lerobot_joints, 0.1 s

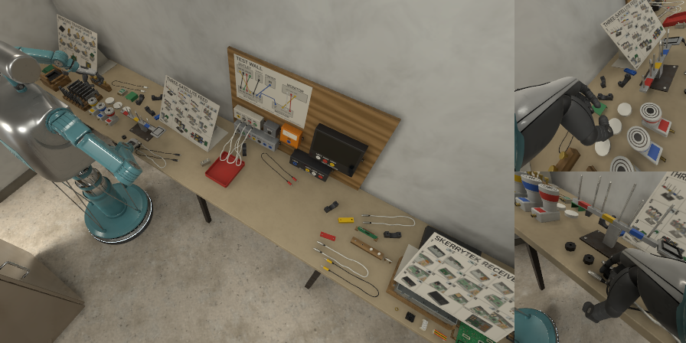R joints 8 64 -65 128 -8 -36 85, 260 -165 10, -8 35 -93, 98 21 0, 46, tips 15 6 120, 19 90 121, 6 44 75. L joints 82 71 -93 124 72 -41 35, 414 207 198, -13 -23 -96, -88 47 1, 10, tips 18 -29 106, 17 -66 108, 7 -43 74. Torso joints 366. Base. Camera -189 -1362 1418, 45 30 -84, 56 -83 1
{"right_j1.pos": 7.6, "right_j2.pos": 63.6, "right_j3.pos": -65.2, "right_j4.pos": 127.6, "right_j5.pos": -7.8, "right_j6.pos": -36.5, "right_j7.pos": 85.3, "right_grip.pos": 47, "right_thumb_x.pos": 15.3, "right_thumb_y.pos": 6.3, "right_thumb_z.pos": 120.4, "right_index_x.pos": 18.9, "right_index_y.pos": 90.2, "right_index_z.pos": 121.4, "right_middle_x.pos": 6.0, "right_middle_y.pos": 43.5, "right_middle_z.pos": 74.6, "left_j1.pos": 82.4, "left_j2.pos": 71.2, "left_j3.pos": -93.2, "left_j4.pos": 124.1, "left_j5.pos": 71.6, "left_j6.pos": -41.1, "left_j7.pos": 34.7, "left_grip.pos": 11, "left_thumb_x.pos": 17.7, "left_thumb_y.pos": -29.3, "left_thumb_z.pos": 106.0, "left_index_x.pos": 17.5, "left_index_y.pos": -65.6, "left_index_z.pos": 107.9, "left_middle_x.pos": 6.5, "left_middle_y.pos": -43.4, "left_middle_z.pos": 74.3, "t1.pos": 365.9, "forward.pos": 0.0, "left.pos": 0.0, "turn_left.pos": 0.0}

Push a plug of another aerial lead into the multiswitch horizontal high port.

{"right_j1.pos": 8.1, "right_j2.pos": 64.3, "right_j3.pos": -65.4, "right_j4.pos": 125.8, "right_j5.pos": -5.8, "right_j6.pos": -33.8, "right_j7.pos": 85.2, "right_grip.pos": 46, "right_thumb_x.pos": 14.8, "right_thumb_y.pos": 5.7, "right_thumb_z.pos": 120.3, "right_index_x.pos": 12.3, "right_index_y.pos": 86.6, "right_index_z.pos": 121.4, "right_middle_x.pos": 6.0, "right_middle_y.pos": 44.2, "right_middle_z.pos": 74.5, "left_j1.pos": 82.5, "left_j2.pos": 70.9, "left_j3.pos": -93.1, "left_j4.pos": 124.1, "left_j5.pos": 71.5, "left_j6.pos": -41.4, "left_j7.pos": 35.0, "left_grip.pos": 11, "left_thumb_x.pos": 17.6, "left_thumb_y.pos": -29.0, "left_thumb_z.pos": 106.5, "left_index_x.pos": 17.4, "left_index_y.pos": -65.2, "left_index_z.pos": 107.6, "left_middle_x.pos": 6.5, "left_middle_y.pos": -43.5, "left_middle_z.pos": 74.5, "t1.pos": 365.6, "forward.pos": 0.0, "left.pos": -0.1, "turn_left.pos": 0.0}
